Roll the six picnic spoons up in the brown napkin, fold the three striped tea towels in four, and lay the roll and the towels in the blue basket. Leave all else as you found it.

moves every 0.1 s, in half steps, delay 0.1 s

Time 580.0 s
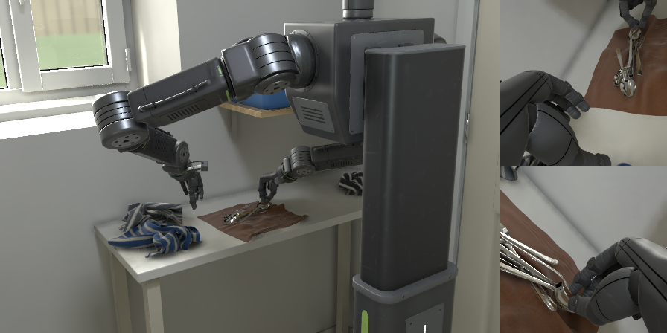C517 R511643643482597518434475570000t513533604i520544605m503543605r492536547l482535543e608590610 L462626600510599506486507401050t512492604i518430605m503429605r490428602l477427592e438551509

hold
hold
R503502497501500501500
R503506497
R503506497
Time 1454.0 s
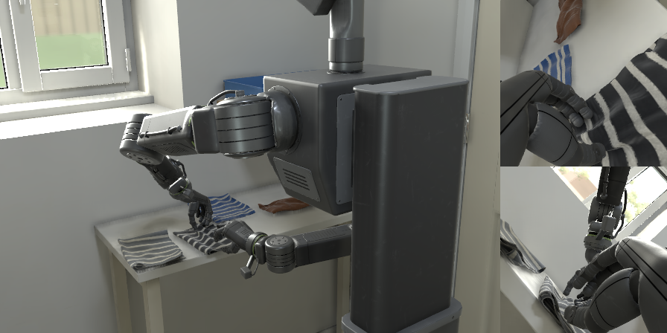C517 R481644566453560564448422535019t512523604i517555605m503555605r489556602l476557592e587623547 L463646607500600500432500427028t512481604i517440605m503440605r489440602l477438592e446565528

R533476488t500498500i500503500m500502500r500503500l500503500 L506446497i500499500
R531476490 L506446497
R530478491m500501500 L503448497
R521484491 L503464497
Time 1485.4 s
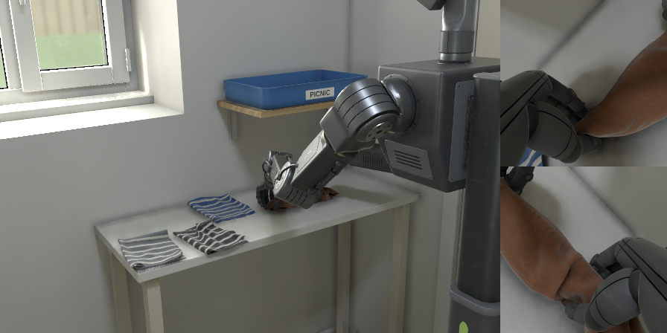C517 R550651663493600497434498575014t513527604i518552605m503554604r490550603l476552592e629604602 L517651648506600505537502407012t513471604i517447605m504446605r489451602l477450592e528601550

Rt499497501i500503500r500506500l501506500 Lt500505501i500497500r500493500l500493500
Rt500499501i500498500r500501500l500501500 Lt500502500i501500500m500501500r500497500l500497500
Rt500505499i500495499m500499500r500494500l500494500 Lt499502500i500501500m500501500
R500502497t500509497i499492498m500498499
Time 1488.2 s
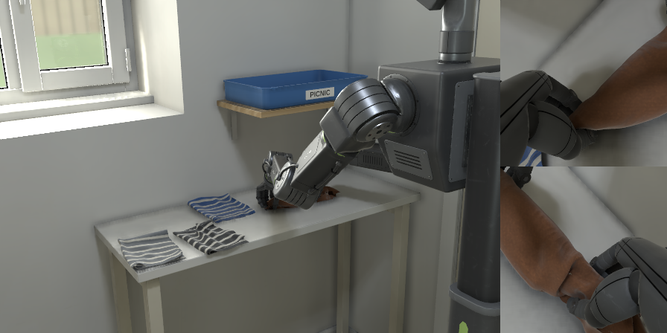C517 R550651663494600497434498575005t514532603i518549605m503549604r489546603l476548592e629604602 L517651648506600505537502407000t514463602i518451605m503451604r489455602l477453592e528601550

hold
Rm499500500
hold
R500498497 L501498499
R500496497 L501496499
R500494497t500505499 L501492499
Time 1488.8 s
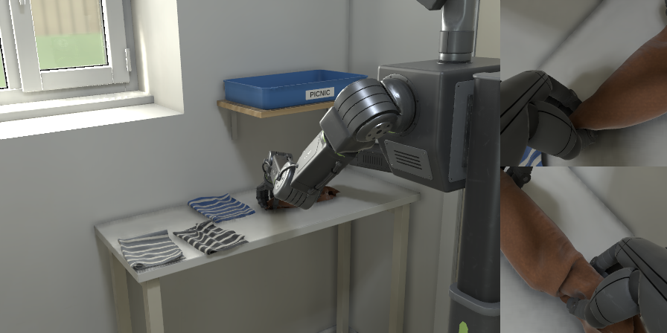C517 R550651663494600497434498575005t514531603i518549605m503549604r489546603l476547592e629604602 L517651648506600504537502407000t514463602i518451605m503451604r489455602l477453592e528601550

R501490499t500507498i500495499 L501490499
R503488497t500506498 L500488497
R501486499l501498500 L500488497
R500486497 L500486497
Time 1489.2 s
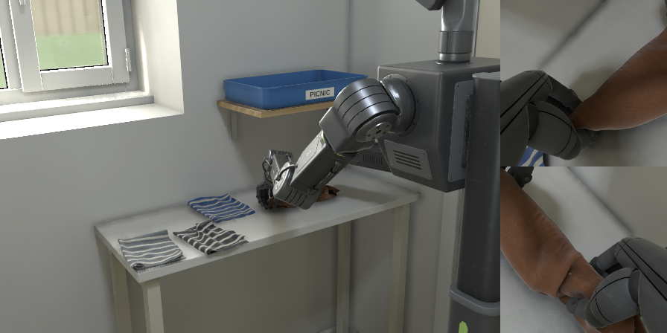C517 R550650663494600497434498575005t514531604i518548605m503549604r489546603l476547592e629604602 L517650648506600504537502407000t514463602i518451605m503451604r489455602l477453592e528601549

R500484497 L500484497
R501482499 L500484497
R501482499t500508498i499495498m500499500 L500484497
R501482499t500510497i499494498 L501482499
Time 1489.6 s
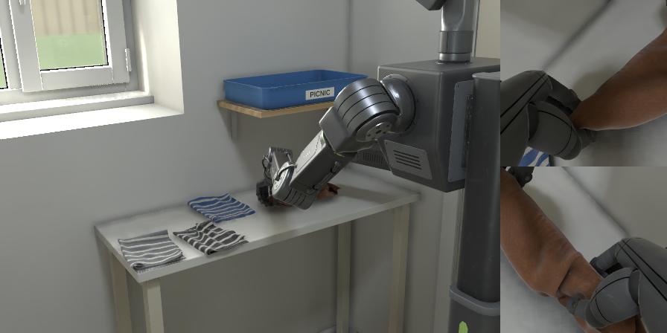C517 R550648663494600497434498575005t514531604i518548605m503549604r490545603l476546592e630604603 L517648648506600504537502407000t514463602i518451605m503451604r489455602l477453592e527601549

R501482499t500511496i499493497m501498499 L501482499
R501482499t500513495i500491497m501498499r500498499 L501482499
R501484499t500514495m500497499 L500486497
Rt500515494i499490496 L500490497
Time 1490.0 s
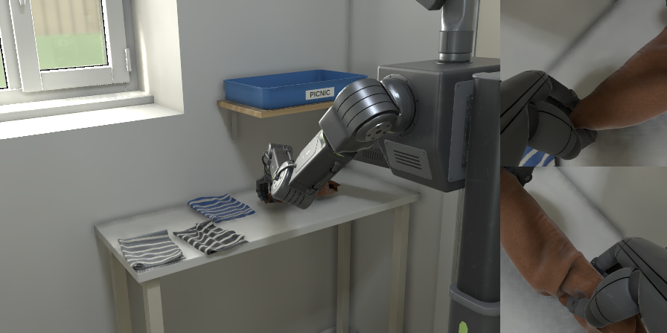C517 R550645663494600497434498575003t514532603i518548605m504548604r489545603l476546592e630603603 L517645649506600504537502407000t514463602i518451605m503451604r489455602l477453592e527600549

hold
R500496497l501498499
hold
Ri500489496
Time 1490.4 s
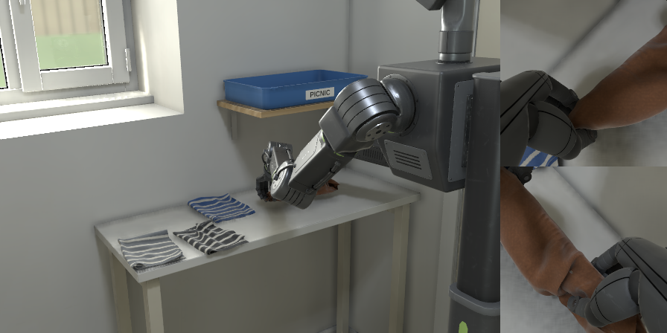C517 R550644663494600497434498575002t514533603i517548605m503547604r489545603l476546592e630603603 L517644648506600504537502407000t514463602i518451605m503451604r489455602l477453592e526600549

hold
hold
hold
R510488488504500504500 L509488486504500502500
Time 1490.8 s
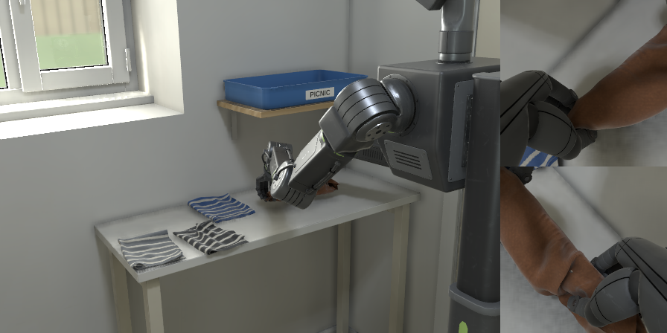C517 R550644663494600497434498575002t514533603i518548605m503547604r489545602l476545592e630603603 L517644648506600504537502407000t514463602i518451605m503451604r489455602l477453592e526600549

R518478478507500507500 L516478476508498503500
R523472470511500509500 L521472467513498505500
R524470467511500509500 L524470464514500506500e484526457
R524472467512500510500 L522472465514500506500e476518457
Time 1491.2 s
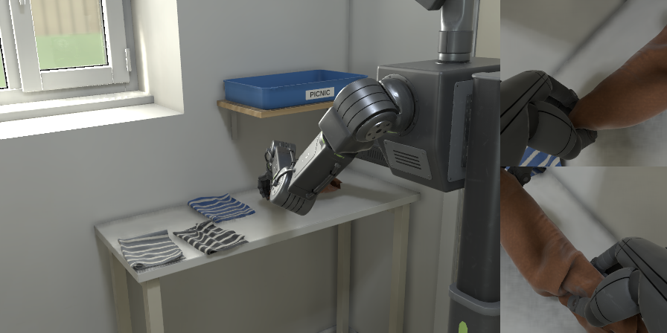C517 R552641660490600500434493575002t514533603i518548605m503547604r489545602l476545592e635606602 L519642646504600508538506408000t514463602i518451605m503451604r489455602l477453592e526604545

R524474467511500512500 L524474467514500506500e477516458
R525474468512500513500 L525474465515500505500
R525474468514500512500 L528474465517500506500e504528458
R525472468514500512500 L526474464517500506500e511530456
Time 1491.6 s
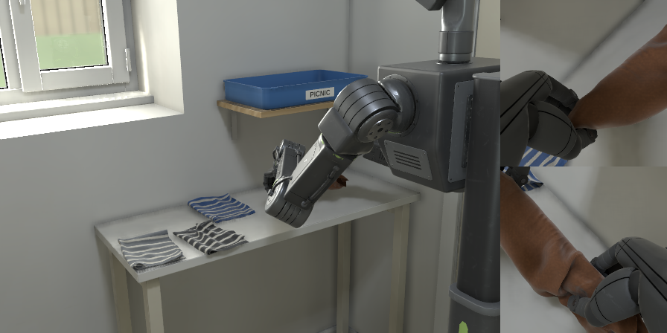C517 R556637655484598508435484575001t514533603i518548605m503547604r489545602l476545592e643611598 L523637641500599517537516409000t514463602i518451605m503451604r489455602l477453592e522607537

R525474468514500512500 L525474465517500506500
R523474470514500512500 L525476465517500506500
R523476470514500512500 L524476467518500508500
R523474470514500512500 L524474467518500508500
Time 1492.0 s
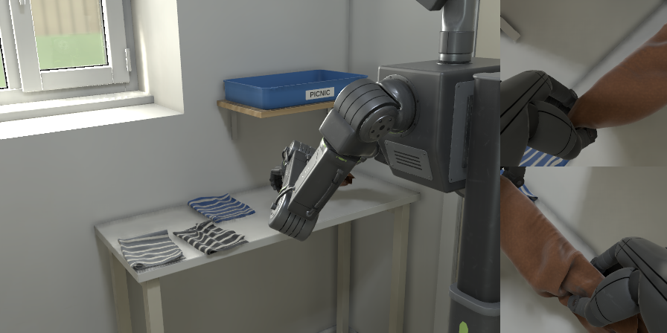C517 R560633650477596516437473573001t514533603i518548605m503547604r489545602l476545592e650614593 L527633635497596527537526411000t514463602i518451605m503451604r489455602l477453592e524612529

R522472471514500512500 L523472470517500506500
R519468476514500512500 L521468475515500505500
R516462482512500510500 L518464481514500506500
R513458488510500510500 L513460485514500506500
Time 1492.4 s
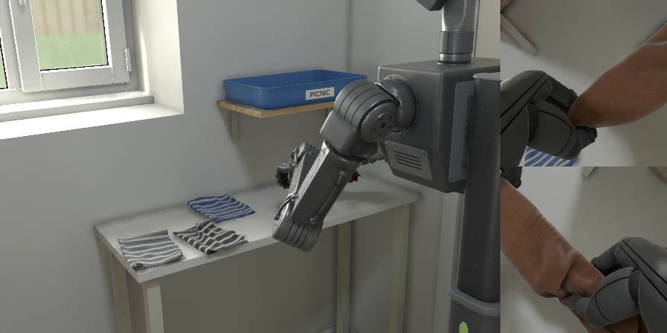C517 R564628646471593524439463570001t514533603i518548605m503547604r489545602l476545592e656616588 L531628630493593537535537414000t514463601i518451605m503451604r489455602l477453592e526616523

R510456490510500510500 L512458489514500506500
R510456493510500510500 L510456490513500505500
R512456492511500509500 L510456490513500505500
R512454492511500509500 L512456489513500505500
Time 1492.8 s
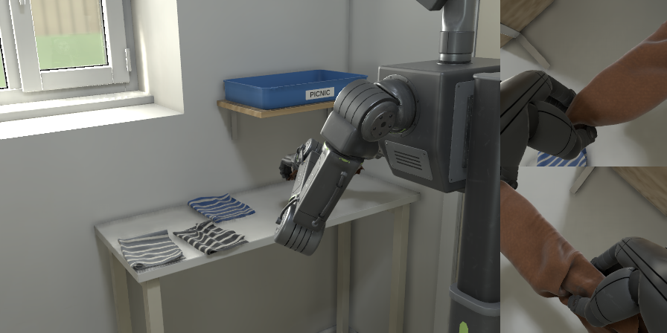C517 R565621645465589529442455568001t514533603i518548605m503547604r489545602l476545592e659617586 L533621629489589544534545417000t514463601i518451605m503451604r489455602l477453592e526617521

R510454490511500509500 L512456489514500506500
R509454492511500509500 L512454489514500506500
R510456493511500509500 L510456490513500505500
R510454493510500510500 L510456490513500505500
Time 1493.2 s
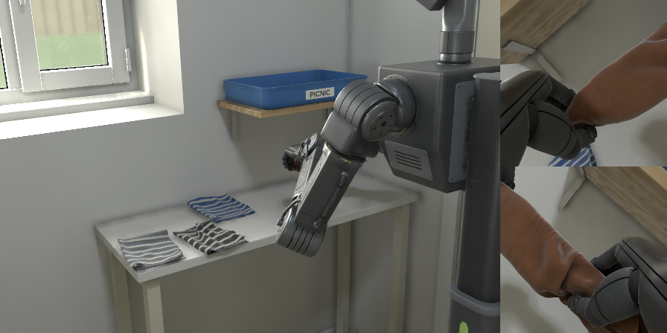C517 R567613644461585535444448564001t514533603i518548605m503547604r489545602l476545592e661617586 L535613627487585551532552421000t514463601i518451605m503451604r489455602l477453592e527617520

R509454495510500510500 L509456492513500505500e494496503
R507454496508500509500 L507454493510500505500e493494507
R506454497508500506500 L506454495510500505500
R504454499507500504500 L506454497508500503500
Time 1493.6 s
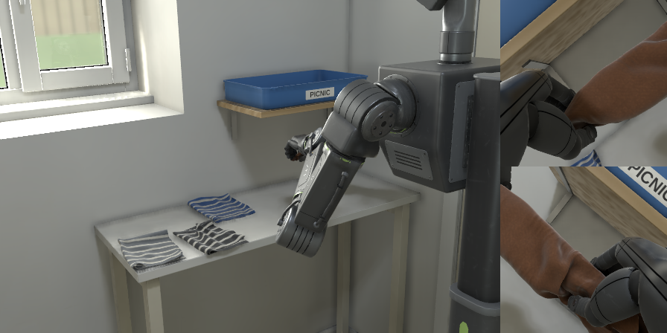C517 R568605643456581540447441561001t514533603i518548605m503547604r489545602l477545592e663616585 L536605626484581557531559425000t514463601i518451605m503451604r489455602l477453592e527617520

R504452499505500506500 L506454497508500503500
R503452500505500506500 L504454499507500502500
R501454499505500506500 L503456497506500503500
R501468499 L503468497
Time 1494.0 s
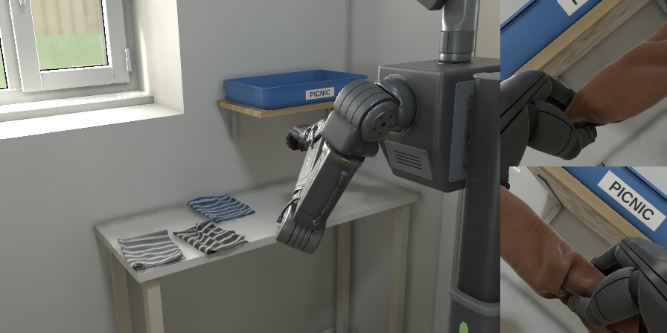C517 R569597644454578543449437559001t514533603i518548605m503547604r489545602l477545592e662615587 L537598626483578560530562428000t514463601i518451605m503451604r489455602l477453592e527616522

hold
hold
hold
hold
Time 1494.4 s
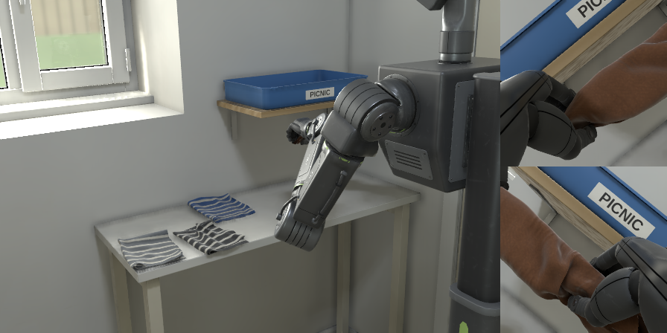C517 R569594644453576544450436558001t514533603i518548605m503547604r489545602l477545592e662615589 L538594627482577561529564429000t514463601i518451605m503451604r489455602l477453592e527615524

hold
hold
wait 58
R500494497e504492507 L500494497
R500484497e504484507 L500486497e496486498
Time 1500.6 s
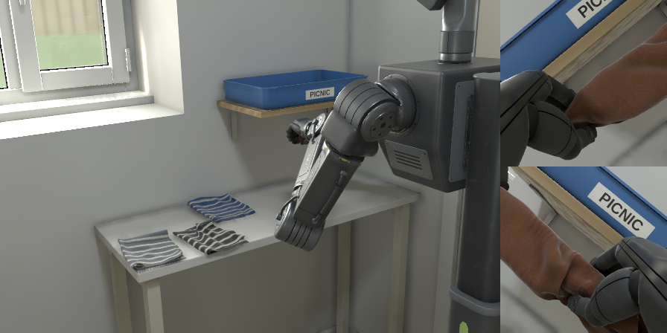C517 R569594644452576544450436558001t514533603i518548605m503547604r489545602l477545592e662615589 L538594626482577561529564429000t514463601i518451605m503451604r489455602l477453592e527615524

R500472497e503472506 L500472497e496474498
R500458497e500460503 L500460497e497460500
R500446497e498450504 L500446497e499450501
R502434496e496444507 L500434497e497444506
